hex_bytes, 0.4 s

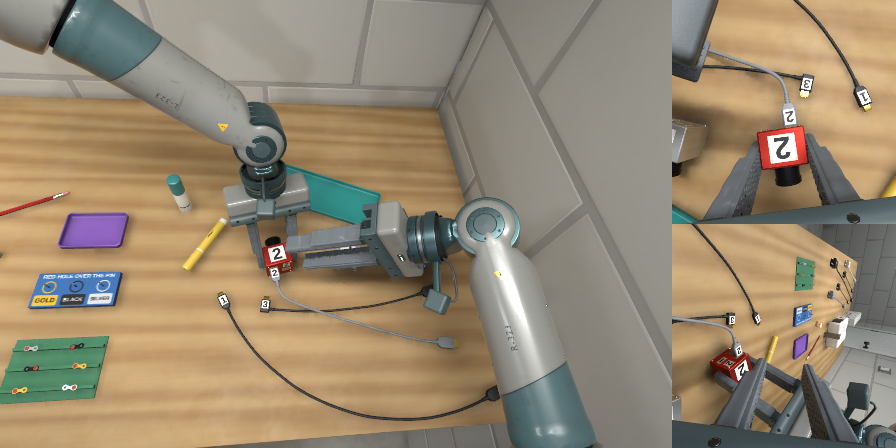R 0 499 247, -86 50 10, -50 -86 6, 43. L -50 629 303, 8 97 -24, -95 0 -31, 49. Camera 660, 8 85 51, 100 -10 0

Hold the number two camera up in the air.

800800801800800800A9E8997EB5F9A609248A0B12
